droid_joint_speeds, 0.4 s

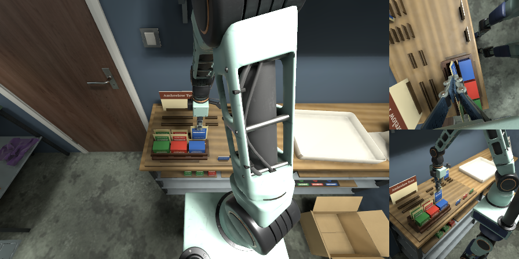R joints -33 25 -20 121 14 36 94, 420 111 1001, 0 -1 -100, -100 0 0, 0. Torso joints 456. Base. Head 0 55. Camera -8 135 1581, 57 0 -82, 0 -100 0

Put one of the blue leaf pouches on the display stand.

[-0.05, 0.03, 0.03, 0.04, 0.02, -0.07, 0.05, 1.00, 0.000, 0.000, 0.000, 0.000, 0.00, 0.00]
